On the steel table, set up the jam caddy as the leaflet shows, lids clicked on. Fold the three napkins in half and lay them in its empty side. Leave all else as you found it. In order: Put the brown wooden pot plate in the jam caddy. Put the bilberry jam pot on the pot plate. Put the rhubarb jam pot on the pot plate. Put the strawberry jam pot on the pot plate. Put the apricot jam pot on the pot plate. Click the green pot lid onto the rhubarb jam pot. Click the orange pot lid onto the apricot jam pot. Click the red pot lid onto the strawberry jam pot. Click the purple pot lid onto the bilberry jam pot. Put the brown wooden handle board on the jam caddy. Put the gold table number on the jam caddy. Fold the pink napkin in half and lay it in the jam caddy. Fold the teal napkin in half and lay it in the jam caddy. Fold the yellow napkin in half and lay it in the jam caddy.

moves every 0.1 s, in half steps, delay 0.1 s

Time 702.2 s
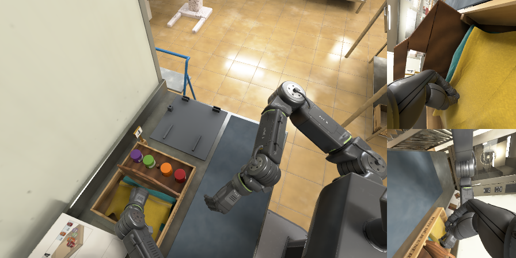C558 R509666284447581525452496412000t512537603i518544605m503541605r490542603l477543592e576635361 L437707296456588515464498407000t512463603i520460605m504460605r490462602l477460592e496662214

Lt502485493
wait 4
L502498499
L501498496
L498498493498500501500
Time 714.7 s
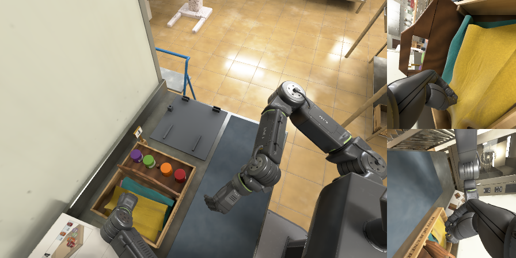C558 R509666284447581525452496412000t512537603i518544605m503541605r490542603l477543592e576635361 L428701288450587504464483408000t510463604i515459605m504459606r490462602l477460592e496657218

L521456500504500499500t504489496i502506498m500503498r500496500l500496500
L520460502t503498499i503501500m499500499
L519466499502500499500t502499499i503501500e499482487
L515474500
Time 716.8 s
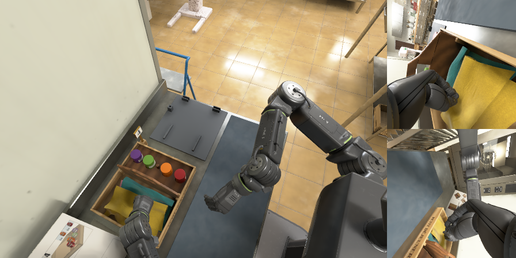C558 R509666284447581525452496412000t512537603i518544605m503541605r490542603l477543592e576634361 L445700284451587505464485408000t511464603i518458605m503459606r490458602l477457592e497656200

L524532495t501497499e504506487
L516528494
L511522497
L507516498
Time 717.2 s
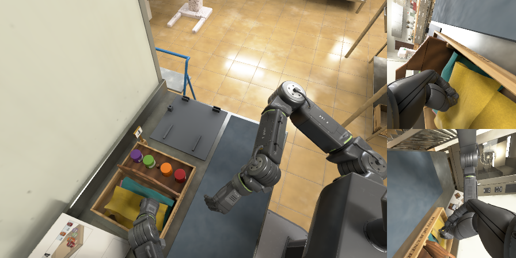C558 R509666284447581525452496412000t512537603i518544605m503541605r490542603l477543592e576635361 L448706283451587505464485408000t511464603i518458605m503459606r490458602l477457592e498657197

L504512499
L504508499
L502504499t502494499i499505498m500504499r500504500l500504500
L501502496t502488496i499508497m501506498
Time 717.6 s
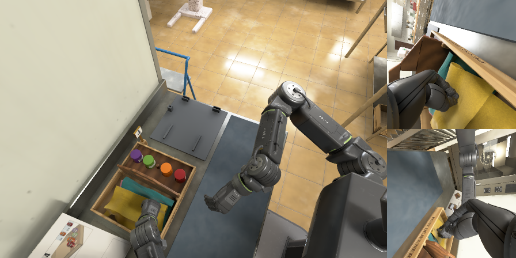C558 R509666284447581525452496412000t512537603i518544605m503541605r490542603l477543592e576635361 L449708283451587505464485408000t511464603i518459605m503459606r490458602l477457592e498658197

L500502494t503483493i498510495m501507497
L497502489498500501500m501506497
L498502487i498510495
L495500488495500503500
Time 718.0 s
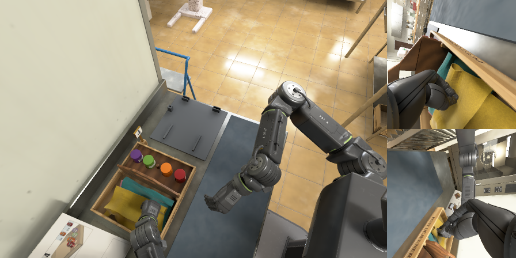C558 R509666284447581525452496412000t512537603i518544605m503541605r490542603l477543592e576635361 L448708282451587505464485408000t510462603i515459605m504459606r490462602l477460592e498658196

L497498489t505484494
L497498489m500507496
L497498489498500501500
L497498489498500501500t505484493
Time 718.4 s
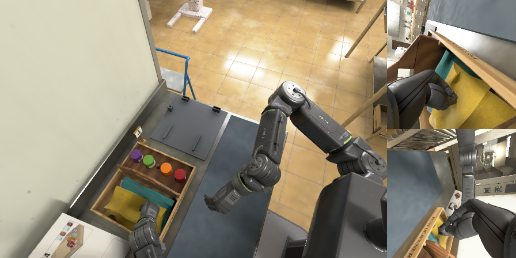C558 R509666285447581525452496412000t512537603i518544605m503541605r490542603l477543592e576635361 L447708280450587503464483408000t509462603i515458605m504459607r490462602l477461592e498658196

L498498491498500501500
L500498494498500501500
L501498496
hold
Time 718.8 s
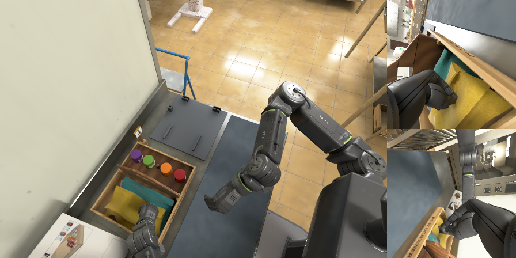C558 R509666284447581525452496412000t512537603i518544605m503541605r490542603l477543592e576635361 L447708278450586502464481409000t509462603i515458605m503458607r490462602l477461592e498657195

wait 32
L503498503
hold
L504498507
L506500508502500499500
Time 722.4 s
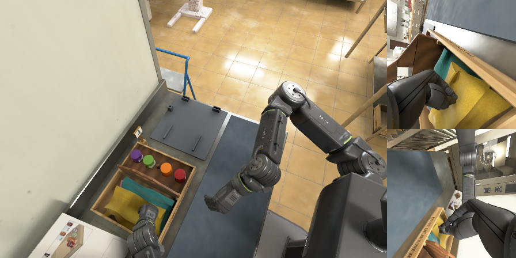C558 R509666284447581525452496412000t512537603i518544605m503541605r490542603l477543592e576635361 L447708279449586502464481409000t509462603i515459605m503458607r490462602l477461592e498657196

L507500510
L509498513502500499500
L509498513502500499500i502511496
L509498513
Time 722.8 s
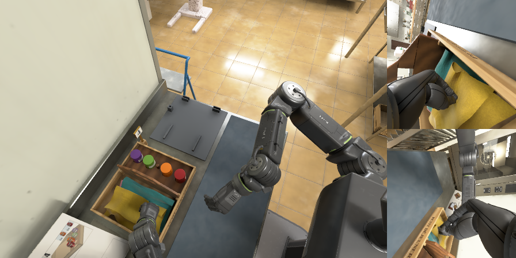C558 R509666284447581525452496412000t512537603i518544605m503541605r490542603l477543592e576635361 L448708281450587503464483408000t509461603i516460605m503458607r490462602l477461592e498658196

L509498513502500499500
L509500511504500499500
L507500510i497505498
L507500510
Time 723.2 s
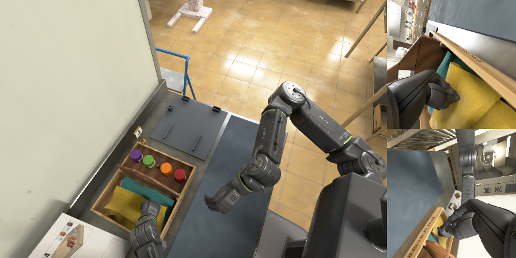C558 R509666284447581525452496412000t512537603i518544605m503541605r490542603l477543592e576635361 L449708283451587505464485408000t511460603i520465603m503459606r490462602l477461592e498658197

L505498510
L506498508502500499500
hold
hold
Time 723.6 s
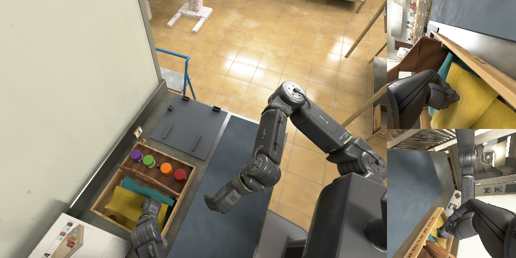C558 R509666284447581525452496412000t512537603i518544605m503541605r490542603l477543592e576635361 L449708284451587506464486408000t511460603i519464603m503459606r490462602l477461592e498658198

hold
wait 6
L503500503
L505500506
L506500508
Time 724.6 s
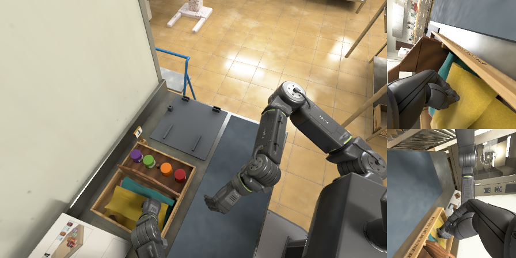C558 R509666284447581525452496412000t512537603i518544605m503541605r490542603l477543592e576635361 L449708284451587506464486408000t511460603i519464603m503459606r490462602l477461592e498659198

L508498509
L507498510502500499500
L507498510
L507500512
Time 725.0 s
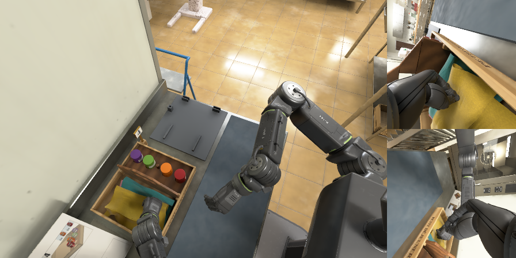C558 R509666284447581525452496412000t512537603i518544605m503541605r490542603l477543592e576635361 L450708286452587507464487408000t511460603i519464603m503459606r490462602l477461592e497659199

L507500510502500501500
L507498510502500499500
L507498510
L506498508502500499500
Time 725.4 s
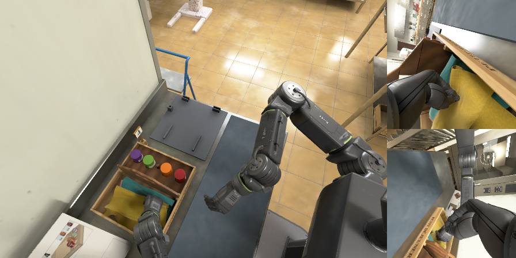C558 R509666284447581525452496412000t512537603i518544605m503541605r490542603l477543592e576635361 L451708287452588508464488408000t511460603i519464603m503459606r490462602l477461592e497659199

L506500508
hold
hold
hold
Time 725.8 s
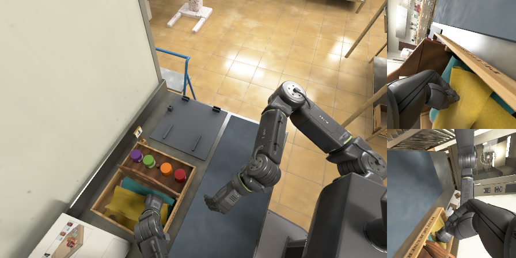C558 R509666284447581525452496412000t512537603i518544605m503541605r490542603l477543592e576635361 L451708288453588508463489408000t511460603i519464603m503459606r490462602l477461592e497659200

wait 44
L502492501
L502482501e500490500
L500472500e500484500
L496466501
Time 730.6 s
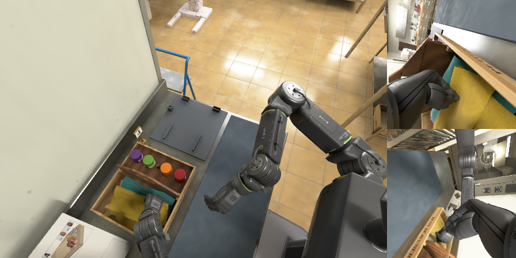C558 R509666285447581525452496412000t512537603i518544605m503541605r490542603l477543592e576635361 L451706289453588508463489408000t511460603i519464603m503459606r490462602l477461592e497658200

L483470501499500502500
L470478502
L460488503498500501500
L456492502498500501500t502501501i499496502m501500499r500496500l500496500
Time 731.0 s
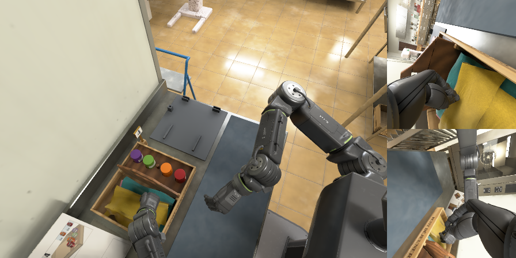C558 R509666284447581525452496412000t512537603i518544605m503541605r490542603l477543592e576634361 L446702289452588508463489408000t511460603i519464603m503459606r490462602l477461592e497657202

L456494502497500503500t501503501i499495502
L456496502497500503500t501503501
L456496502i500498501m500501499
L455496504498500501500t501501500i501499500m500502499
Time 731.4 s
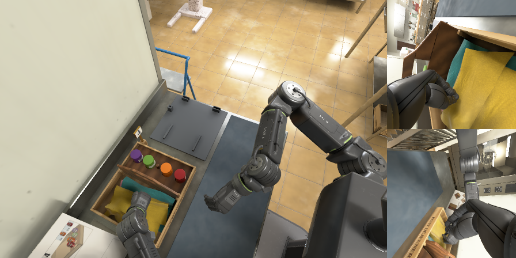C558 R509666284447581525452496412000t512537603i518544605m503541605r490542603l477543592e576634361 L438702289452587507463487408000t510461603i518460605m503457606r490458602l477457592e496657209

L453496503497500503500
L455498504497498503500m500502499
L458504500
L465514500498500501500t501500500i501497501
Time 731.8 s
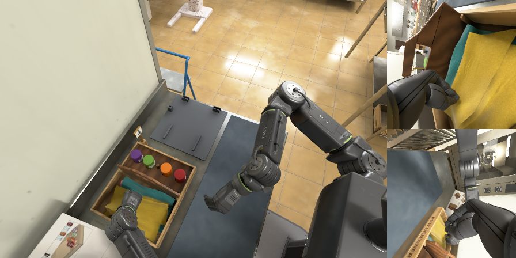C558 R509666285447581525452496412000t512537603i518544605m503541605r490542603l477543592e576634361 L430702289451587505464485408000t510462603i518462604m503457606r490458602l477457592e496657217

L476522497498500501500
L486526498
L495522496
L499518498i501497501
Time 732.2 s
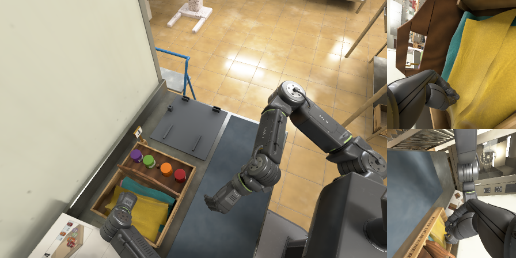C558 R509666285447581525452496412000t512537603i518544605m503541605r490542603l477543592e576634361 L426706289451587504464484408000t510461603i519461604m503457606r490458602l477457592e496659223

L501512498t501499500i501500500m500505499r500503500l500501500
L502508501t502493498i500504499m501507498r500504500l500504500
L504504501t503487494i499507497m501508497
L505502504t503486494i498507497m501507496
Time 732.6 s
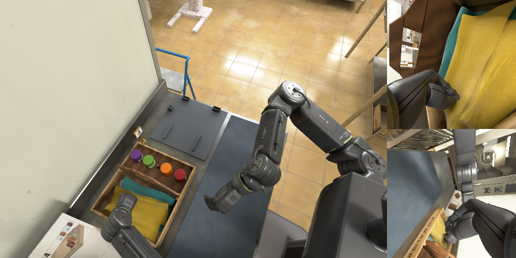C558 R510666285447581525452496412000t512537603i518544605m503541605r490542603l477543592e576634361 L426708289451587504464484408000t511460603i520464604m503458607r489461603l477459592e496660223

L507502506502500501500m501507496
L508500509502500499500t503487494i497504498
L510500509
L509498511502500499500i497504498m502507496
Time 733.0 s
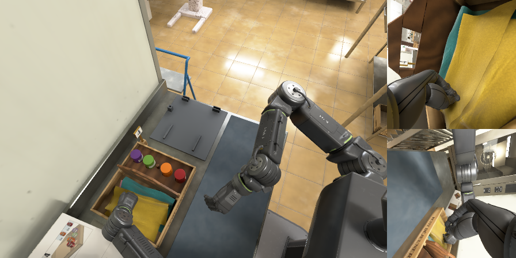C558 R509666284447581525452496412000t512537603i518544605m503541605r490542603l477543592e576634361 L426708290451587505464485408000t511459602i519465603m502459606r490462602l477461592e496661224

L511498513502500499500
L509498513504500499500
L509498513i499506497
L509498511
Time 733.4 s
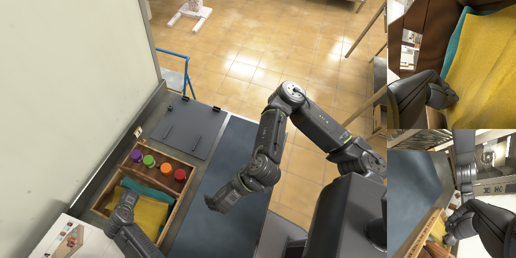C558 R509666285447581525452496412000t512537603i518544605m503541605r490542603l477543592e576634361 L427708292452587506464487408000t510460602i517464603m503458607r490462602l477461592e497661224

L511498512502500499500
L509498511502500499500
L509498511502500499500
L508498509
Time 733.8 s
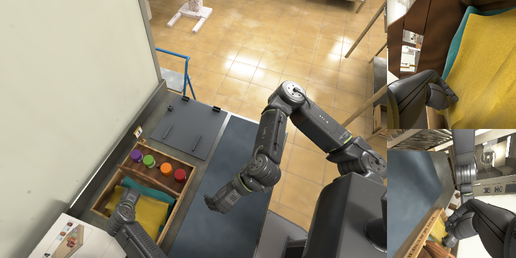C558 R509666284447581525452496412000t512537603i518544605m503541605r490542603l477543592e576634361 L428708294452588508464488408000t508460602i515464603m503457607r490462602l477461592e497661225

hold
hold
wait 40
L504492501
L504484499
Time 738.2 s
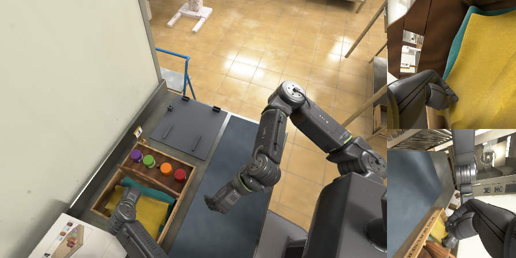C558 R509666284447581525452496412000t512537603i518544605m503541605r490542603l477543592e576634361 L429708295453588508464489408000t508460602i515464603m503457607r490462602l477461592e497661225

L504476495
L503472488502500501500
L505476476e496486472
L506484466
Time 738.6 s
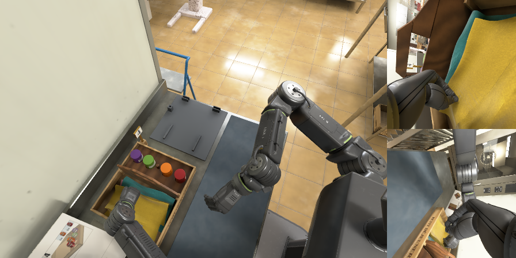C558 R509666285447581525452496412000t512537603i518544605m503541605r490542603l477543592e576634361 L429704294452587509464489407000t508460602i515464603m503456607r490462602l477461592e496660223

L506490458502500499500t505496500i502499501m500504497r500496500l500496500
L506494456t505501501i503496502m500502498
L505498456t505502500
L505504460t503504500i502497501m500502499
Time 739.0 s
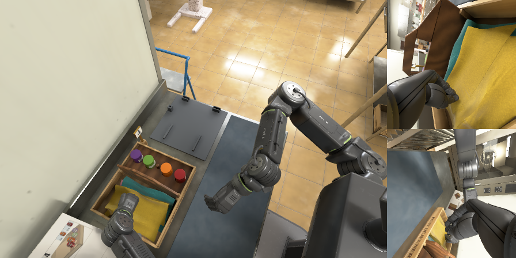C558 R509666284447581525452496412000t512537603i518544605m503541605r490542603l477543592e576635361 L429703287453588510464490407000t510459602i518461604m503456607r490458602l477457592e496659214

L504514470
L503520482t502501500i501498501
L503520490m500502499
L501514496
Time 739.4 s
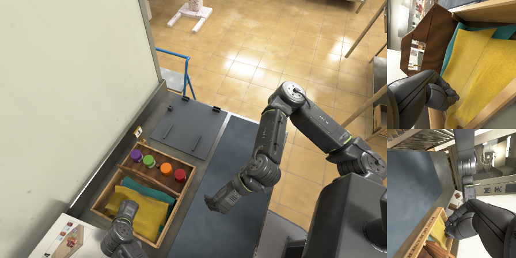C558 R509666284447581525452496412000t512537603i518544605m503541605r490542603l477543592e576635361 L429706283453588510464491407000t510460602i519462604m503456607r490458602l477457592e496661211

L502510499i501497501
L502508499t502498499i500501499m501506498r500504500l500503500
L504504501t503491497i500505498m501508497l500504500
L505502504502500499500t504487495i499506497m501509496
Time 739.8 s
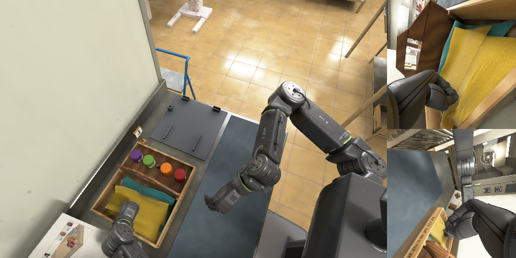C558 R509666284447581525452496412000t512537603i518544605m503541605r490542603l477543592e576635361 L429708282453588510464491407000t510460602i519464603m503457607r489460603l476459592e496662211

L507500506
L506498508502500499500i498504498
L507498510502500499500
L509498511504500499500t503491496i497504498
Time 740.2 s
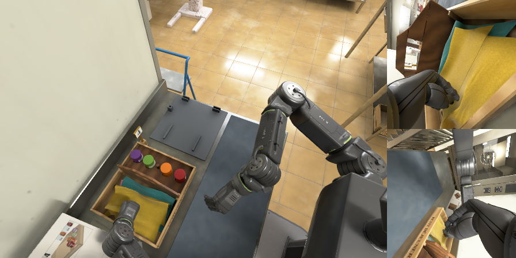C558 R509666284447581525452496412000t512537603i518544605m503541605r490542603l477543592e576635361 L429708284454588511463492407000t512456601i520465603m502461605r490462602l477461592e496662211

L509498513504500499500
L509498513504500499500
L509498513i498506497
L509498511502500499500
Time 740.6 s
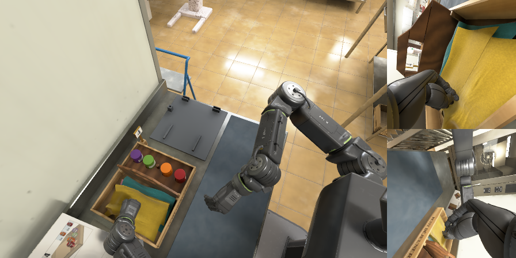C558 R509666284447581525452496412000t512537603i518544605m503541605r490542603l477543592e576635361 L430708286454588513463495407000t510455600i517463603m502460606r490462602l477461592e496663212

L509498511504500499500t504492497m502506497
L507498510505500497500
L508498509
L506498508502500499500
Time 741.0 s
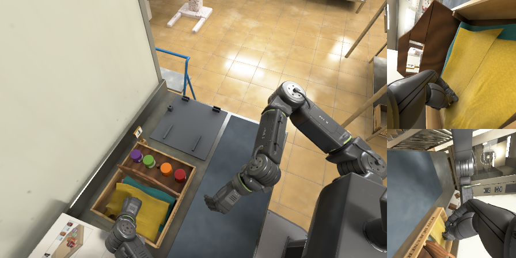C558 R509666284447581525452496412000t512537603i518544605m503541605r490542603l477543592e576635361 L431708288456588515463497407000t509454600i516465603m501459606r490462602l477461592e496663212

hold
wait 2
L504498499
hold
hold
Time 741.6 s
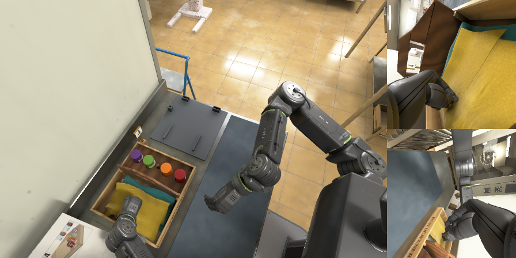C558 R509666284447581525452496412000t512537603i518544605m503541605r490542603l477543592e576635361 L432708288456588515463498407000t510454600i516465603m501459606r490462602l477461592e496663212

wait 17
L504490499
L506482500
L506470500
L508460500
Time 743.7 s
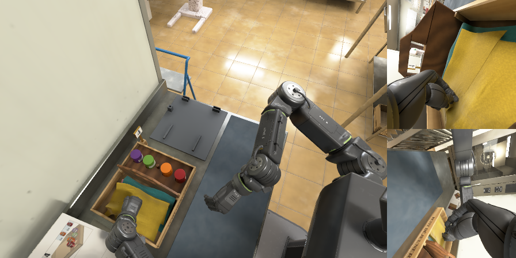C558 R509666284447581525452496412000t512537603i518544605m503541605r490542603l477543592e576635361 L432707288456588515464498407000t510454600i516465603m501459606r490462602l477461592e496662211

L509452498e497472495
L511448499t504499501i502499500m502502498r500496500l500497500
L511452499t503504503i502497500m502501498l500496500
L509458498t502508505i502494501m501500499
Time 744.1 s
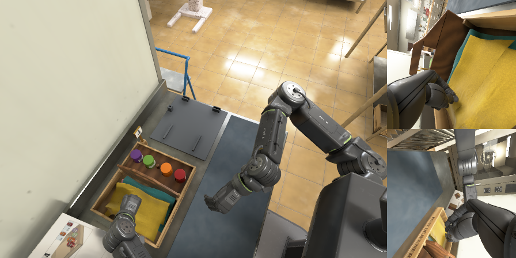C558 R509666284447581525452496412000t512537603i518544605m503541605r490542603l477543592e576635361 L433699288456588515463498407000t510454601i517464603m502458606r490460602l477459592e496658210

L506468500t500509504i502496501
L506476500t500508503
L504486499t499511504i502496502m501501500
hold
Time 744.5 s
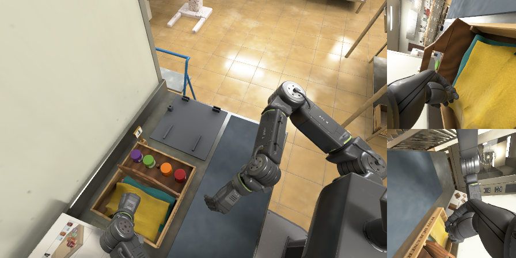C558 R509666284447581525452496412000t512537603i518544605m503541605r490542603l477543592e576635361 L434694288456588515463498407000t511454602i519461603m502458606r490458602l477457592e496656209

Lt498511503
Li501498501
Lt497510502i502498501
Lt497507501i502499501
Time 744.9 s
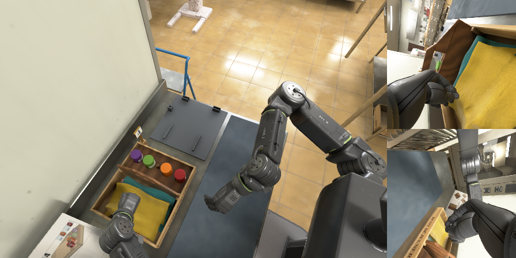C558 R509666284447581525452496412000t512537603i518544605m503541605r490542603l477543592e576635361 L434694288456588515463498407000t512455602i520460604m503458606r490458602l477457592e496656209

hold
Lt497504501i502493503m500499500
Lt517497498i503478505m499490504r499495502l500499500
Lt531486488i506456501m497460506r497474505l496490501
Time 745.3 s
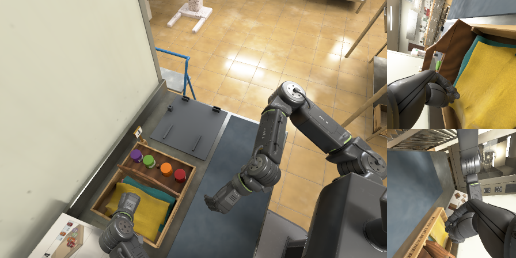C558 R509666284447581525452496412000t512537603i518544605m503541605r490542603l477543592e576635361 L434694288456588515463498407000t513455601i522458605m503458606r489458603l477457592e496656209

Lt535475476i505436486m496430494r496445497l488470499
Lt521466467i504441473m501430480r496435484l487453489
Lt507471469i502460476m503454477r499447476l494456483
Lt500481479i498482485m504478483r500475484l499472484
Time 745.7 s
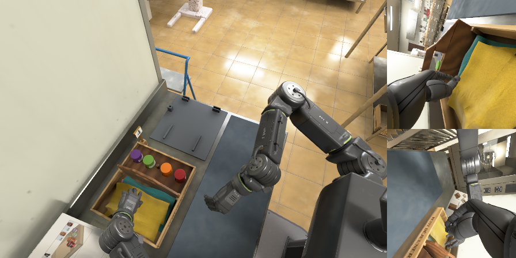C558 R509666284447581525452496412000t512537603i518544605m503541605r490542603l477543592e576635361 L434694288456588515463498407027t549428576i528390592m501386600r485398598l464420589e496656209

Lt501493490i496498498m502493493l500489492
Lt500504504i491518515m500516510r501506505l500497497
Lt496518511i489545524m500560515r502537515l503517509
Lt486529512i492564518m501584487r505573500l511551506
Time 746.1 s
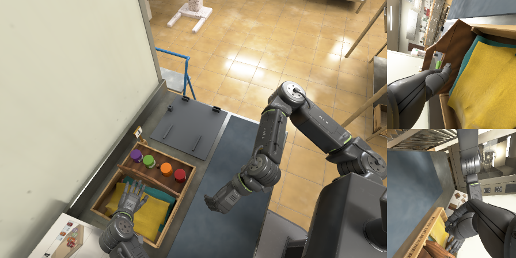C558 R509666284447581525452496412000t512537603i518544605m503541605r490542603l477543592e576635361 L434694288456588515463498407017t549418565i522392594m503384596r486386590l465402577e496656209

Lt475537503i496557506m502568463r505573468l514561484
Lt476530495i499532499m502532460r504546458l511546465
Lt483521496i499512498r502514470l508518467
Lt492509497i499504499m500501493
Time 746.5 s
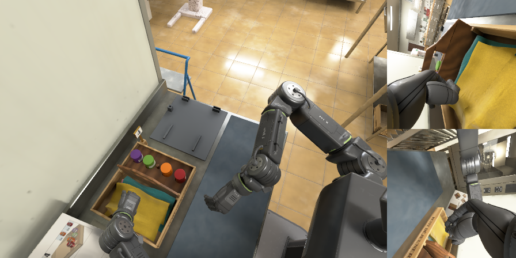C558 R509666284447581525452496412000t512537603i518544605m503541605r490542603l477543592e576635361 L434694288456588515463498407000t525456571i515454606m505463566r491466564l480467560e496656209

Li500503499r500501494
L504500499t498502498i500505498r500500496
L504506495498500501500
L503514490i500501500
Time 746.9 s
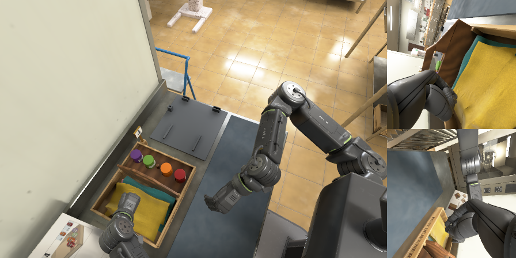C558 R509666284447581525452496412000t512537603i518544605m503541605r490542603l477543592e576635361 L434694288456588515463498407000t519462568i515459605m505463563r492467556l481467550e496656209

L503520484495500503500i500499500
L504526480495500503500
L504532478493500504500
L504534478493502504500
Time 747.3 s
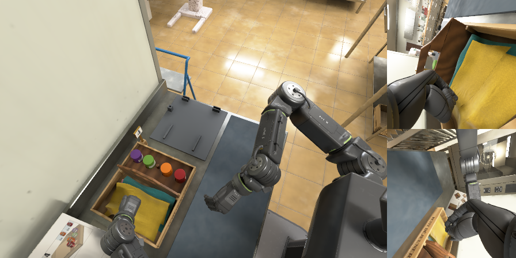C558 R509666284447581525452496412000t512537603i518544605m503541605r490542603l477543592e576635361 L434698285454588513464495407000t518463567i515461604m505463563r492467556l481467550e496658206

L504534478493502504500i500499501
L504532480493500504500
L503530484495500503500
L503526490i499499500
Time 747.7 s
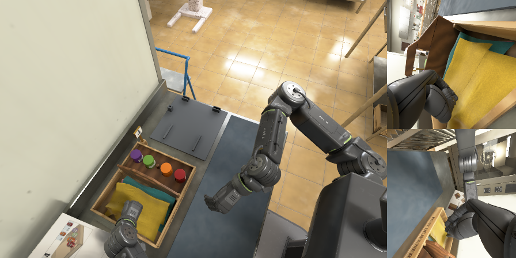C558 R509666284447581525452496412000t512537603i518544605m503541605r490542603l477543592e576635361 L434704281452587509463490408000t518463567i515461604m505463563r492467556l481467550e496660204

L503520497
L502514499
L504510501
L504506501
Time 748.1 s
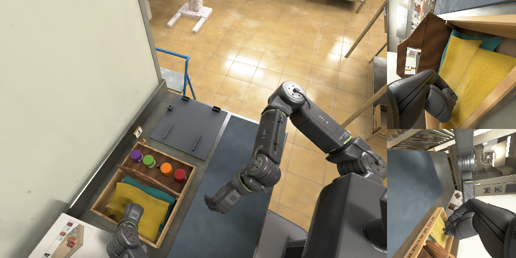C558 R509666284447581525452496412000t512537603i518544605m503541605r490542603l477543592e576635361 L433707280452587509463489408000t518463567i515460604m505463563r492467556l481467550e497661204

hold
hold
L504498501
L505498504
L507498506502500501500
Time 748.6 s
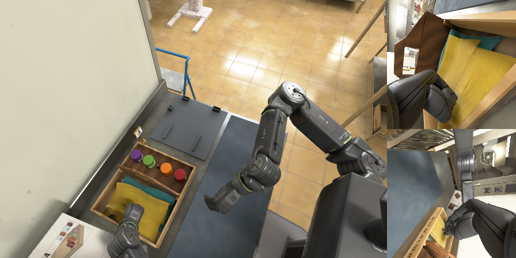C558 R509666284447581525452496412000t512537603i518544605m503541605r490542603l477543592e576635361 L434708280452587509463489408000t518463567i515460604m505463563r492467556l481467550e497661204

L508498509502500499500
L507498510
L507498510
L507498510502500499500
